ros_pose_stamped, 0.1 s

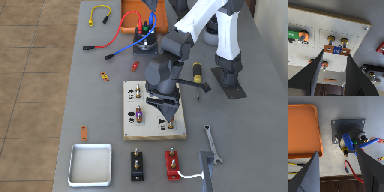R 260 -52 157, 8 5 -100, 1 100 5, 75. L 341 492 61, 26 -5 -96, 21 98 0, 49. Camera 695 1608 1033, -19 -77 -61, -97 23 0
right_pose: {position: {x: 0.2597, y: -0.0516, z: 0.1573}, orientation: {x: 0.008, y: 0.999, z: 0.024, w: 0.039}}
right_gripper: {position: 0.0749}
left_pose: {position: {x: 0.3410, y: 0.4922, z: 0.0615}, orientation: {x: 0.102, y: 0.986, z: -0.013, w: 0.135}}
left_gripper: {position: 0.0489}

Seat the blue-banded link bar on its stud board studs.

right_pose: {position: {x: 0.2599, y: -0.0515, z: 0.1571}, orientation: {x: 0.008, y: 0.999, z: 0.024, w: 0.038}}
left_pose: {position: {x: 0.3408, y: 0.4921, z: 0.0589}, orientation: {x: 0.104, y: 0.986, z: -0.015, w: 0.132}}
left_gripper: {position: 0.0389}
